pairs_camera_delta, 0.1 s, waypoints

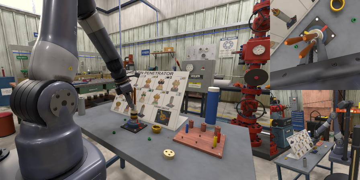R -22 76 652, 33 90 29, 37 17 -92, 12. Base. Camera 319, -1 -98 -18

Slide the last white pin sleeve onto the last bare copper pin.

position x=-1 y=+4 z=+1 rotation rx=+0.1 ry=+0.0 rz=+0.0 grip=-2 | base forward=+0 left=+0 turn_left=-0.1
